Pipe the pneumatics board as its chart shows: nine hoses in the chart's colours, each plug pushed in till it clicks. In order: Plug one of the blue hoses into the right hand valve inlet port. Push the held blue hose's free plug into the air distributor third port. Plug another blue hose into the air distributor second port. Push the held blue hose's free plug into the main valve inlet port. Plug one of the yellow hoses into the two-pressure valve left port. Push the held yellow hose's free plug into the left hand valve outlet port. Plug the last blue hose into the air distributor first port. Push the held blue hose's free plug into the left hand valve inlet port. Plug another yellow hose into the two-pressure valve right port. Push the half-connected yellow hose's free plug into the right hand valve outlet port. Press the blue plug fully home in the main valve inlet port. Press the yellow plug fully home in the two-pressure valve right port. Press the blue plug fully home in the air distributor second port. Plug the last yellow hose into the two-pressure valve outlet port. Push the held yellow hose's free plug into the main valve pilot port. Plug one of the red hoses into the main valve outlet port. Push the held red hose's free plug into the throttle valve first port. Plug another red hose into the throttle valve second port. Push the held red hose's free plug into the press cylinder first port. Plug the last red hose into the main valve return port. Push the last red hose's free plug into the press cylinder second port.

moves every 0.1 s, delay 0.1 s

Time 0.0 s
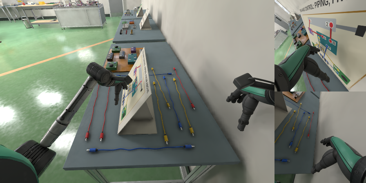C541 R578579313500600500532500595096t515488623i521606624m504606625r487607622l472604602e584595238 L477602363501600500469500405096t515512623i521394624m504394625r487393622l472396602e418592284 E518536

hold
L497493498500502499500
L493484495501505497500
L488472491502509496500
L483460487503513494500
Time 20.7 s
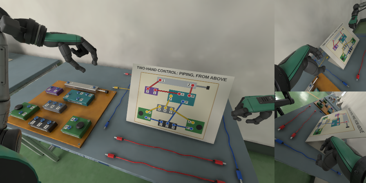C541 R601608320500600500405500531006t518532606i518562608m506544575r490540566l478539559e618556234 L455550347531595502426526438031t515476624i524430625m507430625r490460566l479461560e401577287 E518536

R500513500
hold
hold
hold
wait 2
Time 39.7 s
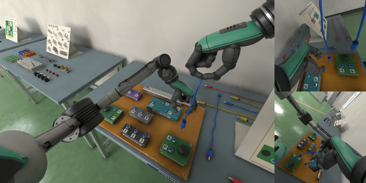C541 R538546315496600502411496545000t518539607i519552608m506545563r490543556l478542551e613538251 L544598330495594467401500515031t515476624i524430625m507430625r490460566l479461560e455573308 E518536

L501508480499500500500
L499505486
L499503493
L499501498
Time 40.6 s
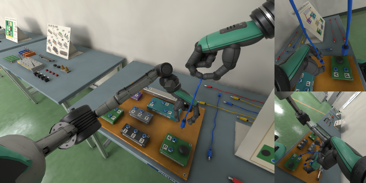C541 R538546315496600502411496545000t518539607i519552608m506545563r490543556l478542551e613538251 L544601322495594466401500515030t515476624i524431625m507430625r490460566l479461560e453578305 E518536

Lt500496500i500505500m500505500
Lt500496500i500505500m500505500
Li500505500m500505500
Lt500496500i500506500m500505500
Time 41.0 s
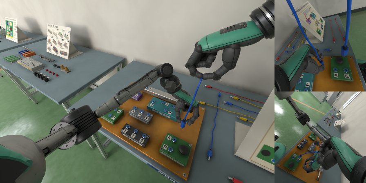C541 R538546315496600502411496545000t518539607i519552608m506545563r490543556l478542551e613538251 L545601321495594466401500515018t515470624i524438626m507437625r490460566l479461560e453578305 E518536

Lt500496500i500506500m500505500
Lt500496500i500506500m500505500
Lt500498500i500506500
R499500499 L499500499t500496499i499502499m499502499
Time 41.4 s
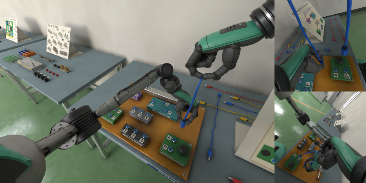C541 R538546315496600502411496545000t518539607i519552608m506545563r490543556l478542551e613538251 L545601321495594466401500515009t515467625i524444626m507442626r490460566l479461560e453578305 E518536

R497501496 L494500493t501489496i499504497m499505497r500499498l500500498
R494502491500499500500 L489499485t502483494i498506497m499507496r500500497
R488501483 L481498476501499500500t502482494i498507497m500508496r500500497l500500497
R482501476 L475499468501498500500t501484494i498508497r500500497
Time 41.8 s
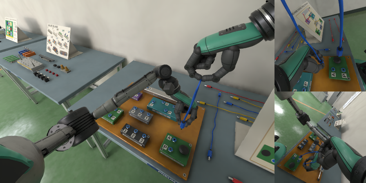C541 R537547313496600502411496545000t518539607i519552608m506545563r490543556l478542551e613538251 L542601318495594466401500515005t515465624i524445625m506443625r490460565l479460558e450580304 E518536

R480503474499499500500 L473501466501498500500m499509496r500500497l501499498
R482507477e502497496 L476504469500498500500r500500497l501499498
R490514487e503501494 L484511480t501485495r500500497l501499498
R498519496500500500500 L492517490500499501500
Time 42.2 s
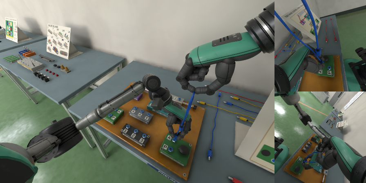C541 R529549303497600501410496544000t518539607i519552608m506545563r490543556l478542551e615538249 L532602305496595468401500512005t515464624i524446625m506443625r490460561l479460555e436586299 E518536

R502519500 L497518496r500499497l500500498
R502514501 L500513499
R500507500 L500507500l500500498
hold
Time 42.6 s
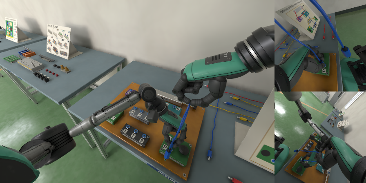C541 R529556302496600501410496544000t518539607i519552608m506545563r490543556l478542551e615541246 L529609302496595468401500511005t515464624i524446625m506443625r490459558l479459553e432588295 E518536

Lr500499498l500499498
hold
hold
Lr499498499
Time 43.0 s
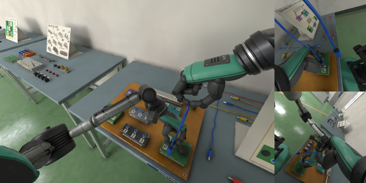C541 R529557302496600501410496544000t518539607i519552608m506545563r490543556l478542551e616541246 L529610302496595468401500511005t515464624i524446625m506443625r490458556l478459551e432588295 E518536

hold
hold
hold
hold
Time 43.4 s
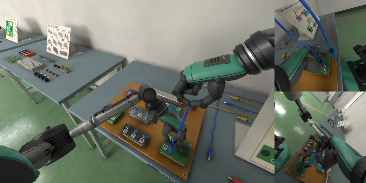C541 R529557302496600501410496544000t518539607i519552608m506545563r490543556l478542551e616541246 L529610302496595468401499511005t515464624i524446625m506443625r490457556l478458551e432588295 E518536

hold
hold
R500500500
hold
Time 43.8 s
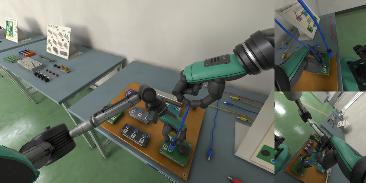C541 R529557302496600501410496544000t518539607i519552608m506545563r490543556l478542551e616541246 L529610302496595468401499511005t515464624i524446625m506443625r490457556l478458551e432588295 E518536

hold
Lt500485495
hold
hold
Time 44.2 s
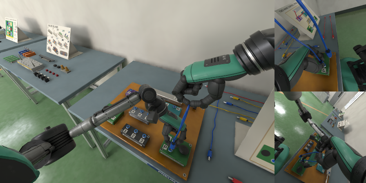C541 R529557302496600501410496544000t518539607i519552608m506545563r490543556l478542551e616541246 L529610302496595468401499511005t515464624i524446625m506443625r490457556l478458551e432588295 E518536

hold
hold
hold
hold
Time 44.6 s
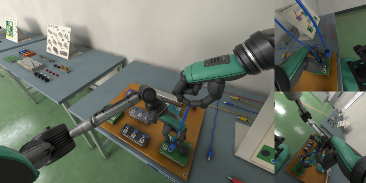C541 R529557302496600501410496544000t518539607i519552608m506545563r490543556l478542551e616541246 L529610302496595468401500511005t515464624i524446625m506443625r490457556l478458551e432588295 E518536

R500501500 L499500499502500498500
R500502500 L499501499503500496500
R500504500 L498501499504500495500
R500505500 L498501499504500496500
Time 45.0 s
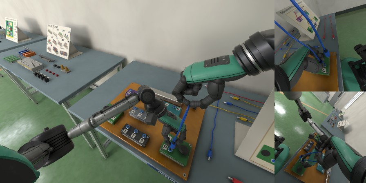C541 R529557302496600501410496544000t518539607i519552608m506545563r490543556l478542551e616542246 L529610302499595470401502511005t515464624i524446625m506443625r490457556l478458551e430589294 E518536

R500506500 L499502500
R500507500 L500503500501500499500
R500509500 L501505500
R500509500 L500505499
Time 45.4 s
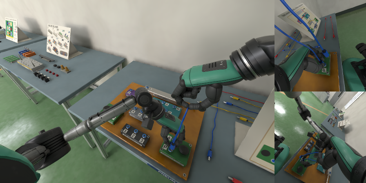C541 R529560302496600501410496544000t518539607i519552608m506545563r490543556l478542551e616543246 L529611302503596474401506511005t515464624i524446625m506443625r490457556l478458551e428589293 E518536

R500505499 L500503499
hold
R500500500 L500502500
hold
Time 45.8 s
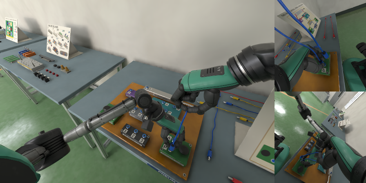C541 R529562302496600501410496544000t518539607i519552608m506545563r490543556l478542551e616544245 L529612302503596474401506511005t515464624i524446625m506443625r490457556l478458551e428590292 E518536

hold
R500491500 L499499500
R500484500 L499497500
R500488500 L500497500
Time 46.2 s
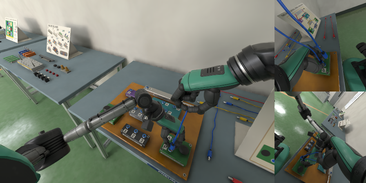C541 R529561302496600501410496544000t518539607i519552608m506545563r490543556l478542551e616544245 L529612302503596474401506511005t515464624i524446625m506443625r490457556l478458551e428590292 E518536

hold
R500499500
hold
L500499500
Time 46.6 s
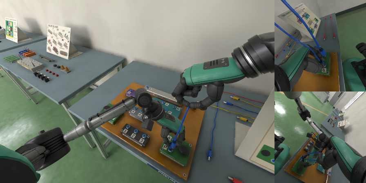C541 R529558302496600501410496544000t518539607i519552608m506545563r490543556l478542551e616542246 L529611302503596474401506511005t515464624i524446625m506443625r490457556l478458551e428590293 E518536

hold
hold
hold
R500502500 L501500499500500499500
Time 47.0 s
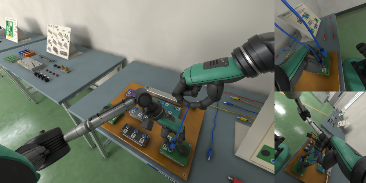C541 R529558302496600501410496544000t518539607i519552608m506545563r490543556l478542551e616542246 L529611302503596474401506511005t515464624i524446625m506443625r490457556l478458551e428589293 E518536

R500504500 L501500498
R500505499 L500500498500500499500
R500505499 L500501499
R500507500 L500503500
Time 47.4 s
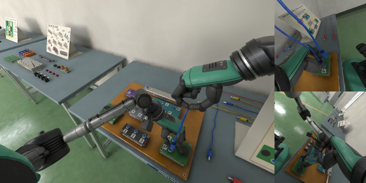C541 R529560302496600501410496544000t518539607i519552608m506545563r490543556l478542551e616543246 L529611302504596474401507511005t515464624i524446625m506443625r490457556l478458551e428590292 E518536

R500509500 L500505500
hold
L500501500
hold
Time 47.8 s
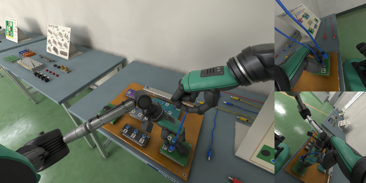C541 R529563302496600501410496544000t518539607i519552608m506545563r490543556l478542551e616544245 L529612302504596474401507511005t515464624i524446625m506443625r490457556l478458551e428590292 E518536

R500500500
hold
hold
L500503500
L500507500
